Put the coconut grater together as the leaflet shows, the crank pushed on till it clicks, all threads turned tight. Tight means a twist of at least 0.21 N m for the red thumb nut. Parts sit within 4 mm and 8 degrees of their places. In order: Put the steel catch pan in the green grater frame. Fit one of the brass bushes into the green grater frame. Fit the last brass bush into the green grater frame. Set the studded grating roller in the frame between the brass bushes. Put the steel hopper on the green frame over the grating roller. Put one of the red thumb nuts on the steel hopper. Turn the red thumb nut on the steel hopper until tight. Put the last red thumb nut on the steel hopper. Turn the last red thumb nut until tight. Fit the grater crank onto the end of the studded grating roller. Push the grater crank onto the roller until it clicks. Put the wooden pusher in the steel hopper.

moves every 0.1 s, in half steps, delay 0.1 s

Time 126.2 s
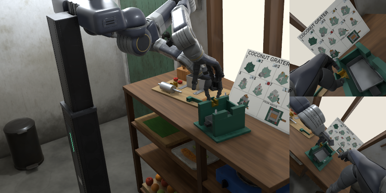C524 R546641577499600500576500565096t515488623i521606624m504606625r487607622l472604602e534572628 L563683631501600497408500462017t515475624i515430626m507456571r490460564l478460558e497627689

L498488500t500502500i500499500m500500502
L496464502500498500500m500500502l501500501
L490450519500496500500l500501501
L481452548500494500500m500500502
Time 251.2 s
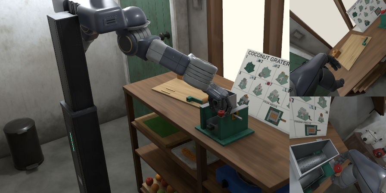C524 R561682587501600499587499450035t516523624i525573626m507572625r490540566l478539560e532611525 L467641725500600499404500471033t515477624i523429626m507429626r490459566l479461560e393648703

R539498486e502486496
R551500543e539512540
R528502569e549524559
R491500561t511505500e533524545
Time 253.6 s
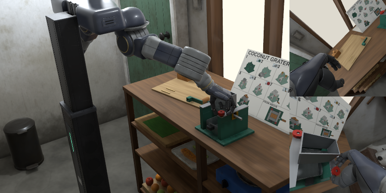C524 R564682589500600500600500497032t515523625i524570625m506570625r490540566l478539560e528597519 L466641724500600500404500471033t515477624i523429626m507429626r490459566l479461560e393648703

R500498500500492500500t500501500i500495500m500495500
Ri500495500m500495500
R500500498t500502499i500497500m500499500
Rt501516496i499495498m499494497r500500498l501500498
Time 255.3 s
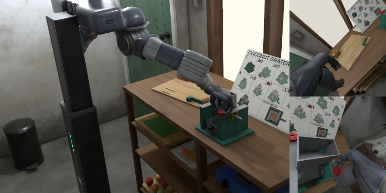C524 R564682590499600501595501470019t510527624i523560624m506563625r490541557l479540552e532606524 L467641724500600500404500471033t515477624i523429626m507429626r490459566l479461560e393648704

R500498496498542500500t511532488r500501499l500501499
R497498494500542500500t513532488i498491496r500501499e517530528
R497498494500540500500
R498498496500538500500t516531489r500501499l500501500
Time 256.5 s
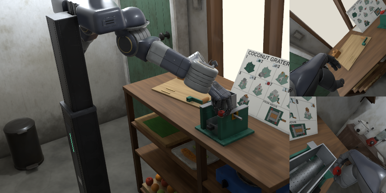C524 R565682590500600500574500432021t507527623i524560624m506565625r490543556l478542551e537616532 L467641724500600500404500471033t515477624i523429626m507429626r490459566l479461560e393648703

R496498496t500497500i500503500m500503500
Rt500497499i500504500m500504500
Rt504496500i500508501m500504500r500500503l501498502
Rt506498501i500509501m500503500r500499504l500499503
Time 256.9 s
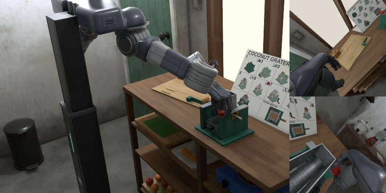C524 R564681589500600500573500432029t507523623i524565624m506569625r490543556l478541551e536616532 L466641724500600500404500471033t515477624i523429626m507429626r490459566l479461560e393648703

Rt506499501i500506501r500498507l501498506
Rt504501501i500502501m501501500r500499504l500499504
Rt503501500r500500504
Ri500499500r500500502l500500502
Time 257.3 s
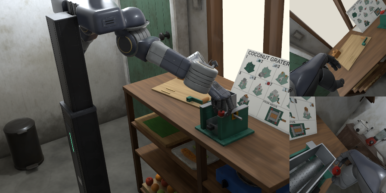C524 R564682589500600500573500432033t514523624i524571626m506571625r490541563l478540557e536617532 L467641724500600500404500471033t515477624i523429626m507429626r490459566l479461560e393648703

Rr500500502
Rr500500502
Rl500500501
Rr500499501
R500498498r500499501l501500501
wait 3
R498476498500494500500t500498500i500502500m500502500
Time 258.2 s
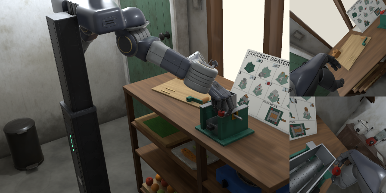C524 R565681589500600500573500432033t515523624i524570625m506571625r490540566l479540559e536616532 L466641724500600500404500471033t515477624i523429626m507429626r490459566l479461560e393648703

R496448500500484500500
R489428505500464500500i500502500e495444472
R476422517500444500500e490426463
R455444533500436500500e491442475
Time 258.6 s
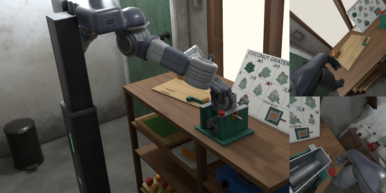C524 R563669590500600500586500448037t515521624i524572625m507573625r490540566l479540559e535605526 L467641724500600500404500471033t515477624i523429626m507429626r490459566l479461560e393648703

R437478551500434500500e499472490
R432506560500434500500e509488507
R437522565500434500500e518496518
R448530572500436500500e527504529
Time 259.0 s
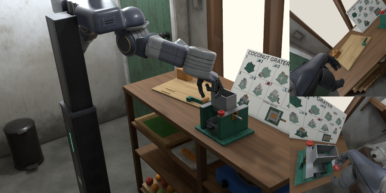C524 R552665600500600499600500490037t515521624i524573625m507573625r490540566l479540559e536601526 L466641724500600500404500471033t515477624i523429626m507429626r490459566l479461560e393648703

R459534579502436500500e530506537
R473534584502436502500e533498541
R485534584500436502500e535490546
R494534587500436500500e536490550
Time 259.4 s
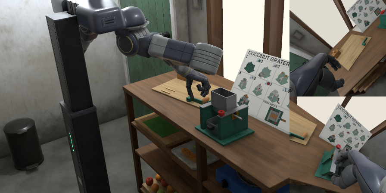C524 R542674620500600499589501545037t515521624i524573625m507573625r490540566l479540559e545601538 L466641724500600500404500471033t515477624i523429626m507429626r490459566l479461560e393648703

R498532589502434500500e534482555
R500532589502434500500e535474564
R500532589502436500500e535472579
R498534589502436502500e533466595
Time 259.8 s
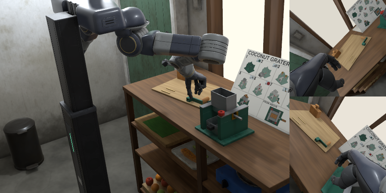C524 R541681640500600499555501583037t515521624i524573625m507573625r490540566l479540559e553596553 L466641724500600500404500471033t515477624i523429626m507429626r490459566l479461560e393648703

R498534589500436502500e529452614
R500532591502436500500e518438641
R502530586502438500500
R502518568502454500500
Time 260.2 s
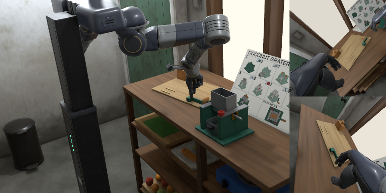C524 R541690659500600499508501600037t515521624i524573625m507573625r490540566l479540559e556582585 L467641724500600500404500471033t515477624i523429626m507429626r490459566l479461560e393648703

R502506550504470500500
R500508536504476502500e486496556
R499510530502476500500e495518529
R499514526498476500500e495522529
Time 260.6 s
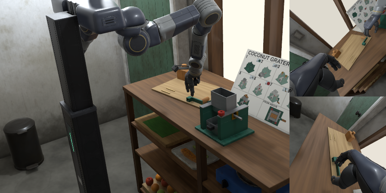C524 R541692670500600501486499599037t515521624i524573625m507573625r490540566l479540559e553578599 L466641725500600500404500471033t515477624i523429626m507429626r490459566l479461560e393648703

R499518544500466500500e489534547
R498526573502448500500e483560562
R497528579500444500500e480578559
R497524565500452500500e477580547
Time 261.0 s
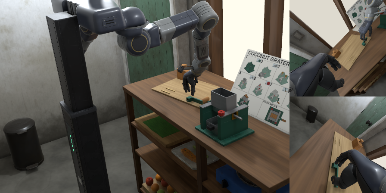C524 R541698683500600500453500588037t515521624i524573625m507573625r490540566l479540559e549591612 L466641724500600500404500471033t515477624i523429626m507429626r490459566l479461560e393648703

R500514538500470500500e481558532
R501504510502488500500e493526509
Re500508502
R500498496
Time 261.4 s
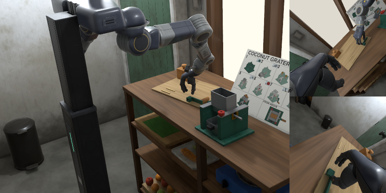C524 R541700691500600500437500578037t515521624i524573625m507573625r490540566l479540559e547598616 L466641725500600500404500471033t515477624i523429626m507429626r490459566l479461560e393648703

hold
R500508500e500516498
R502522498500500498500e499530494
R502532496e497540494
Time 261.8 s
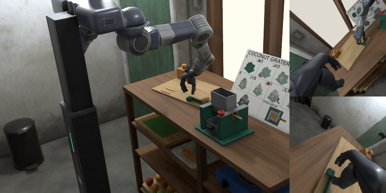C524 R541702690500600500437500578037t515521624i524573625m507573625r490540566l479540559e547602615 L466641724500600500404500471033t515477624i523429626m507429626r490459566l479461560e393648703

R500534496e495546494
R500530498e493544495
R500530496i500499500m500499500
R499532494t500508501i500491500m500491500
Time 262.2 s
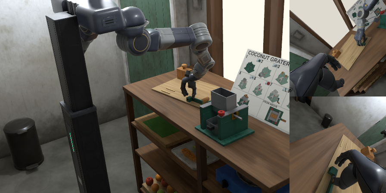C524 R541706691501600500438501578037t515521623i524573625m507573625r490540566l479540559e546608614 L466641724501600500404500471033t515477624i523429626m507429626r490459566l479461560e393648703

Rt500510501i500488500m500488500
Ri500488500m500488500
Rt500510501i500494500m500494500
Rt500511500i500496500m500496500
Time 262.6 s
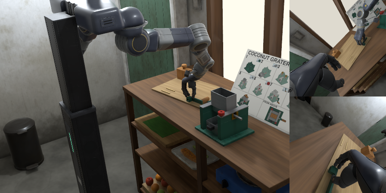C524 R541706690502600499438502578023t515524625i524561626m507562626r490540566l479540559e546607615 L466641724501600500404501471033t515477624i523429626m507429626r490459566l479461560e393648703

Rt500508498i499495499m499495498
Rt501520494i498490497m499489495r500500497l500500498
Rt502530489i497486494m499484492
Rt503533489i497486494r500500497l500500497
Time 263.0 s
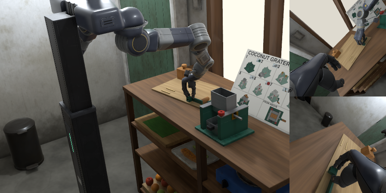C524 R541706691502600499438502578022t515522625i524558625m506560626r490540565l479540558e546607615 L466641724501600500404501471033t515477624i523429626m507429626r490459566l479461560e393648703

Rr500500497
Rt502518494i499491497m499490496l501500498
Rt502513496i499494498m499492497r500500497l500501498
R501530494t501507498i500496499m499494498l500500498
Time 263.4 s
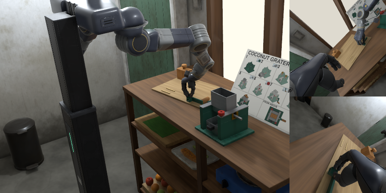C524 R541706691501600500438500578007t515534622i523554624m506557624r491540561l479540555e546608614 L466641724501600500404501471033t515477624i523429626m507429626r490459566l479461560e393648703

R501520494t501505499i500499500m500497499l500500499
R500504498t500498501i501507501m500505500r500500502l500500502e501508494
R500498498t500490502i501516502m500514501l501498503e503506492
R498498498t499487502i502518501m500516501r499501505l500499505e501506494
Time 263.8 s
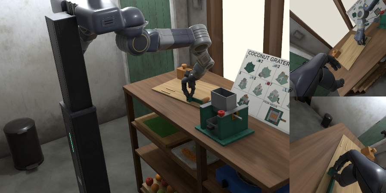C524 R541706691501600500437501578010t516534623i523557624m506559624r491540561l479540555e547608613 L466641724500600500404500471033t515477624i523429626m507429626r490459566l479461560e393648703

Rt499485502i500512501
Rt499487501i500505500r500501503
Rt500490501m500501500r500500502
Rt500493500
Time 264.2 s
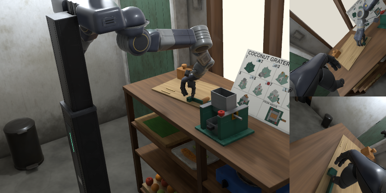C524 R540706691501600500437500578038t514520624i524572626m506573625r490541565l478539559e547608613 L466641724500600500404500471033t515477624i523429626m507429626r490459566l479461560e393648703

hold
hold
R499500492
R500498484500498502500t501498501
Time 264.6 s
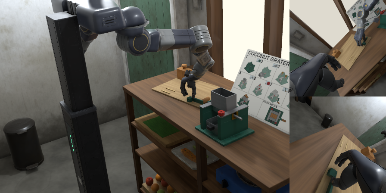C524 R541706691500600500437500578041t514517624i524573626m506573625r490540566l478539559e547608613 L466641724500600500404500471033t515477624i523429626m507429626r490459566l479461560e393648703

R500498484502496502500t501500501
R499498492t501504500
R498498498500500500500t500505500
hold
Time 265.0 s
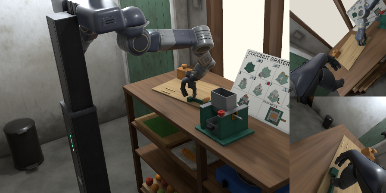C524 R541706689500600501436499577040t515518625i524573626m506573625r490540566l478539559e548608611 L466641724500600500404500471033t515477624i523429626m507429626r490459566l479461560e393648703

hold
hold
hold
hold
R500500496
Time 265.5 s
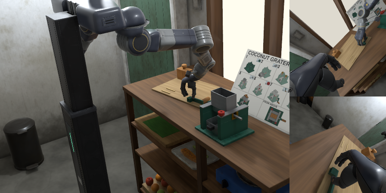C524 R541706689500600500436500577038t515520625i524573626m506573625r490540566l478539559e548608611 L466641724500600500404500471033t515477624i523429626m507429626r490459566l479461560e393648703

R499500494
hold
hold
R500500498
R500508498
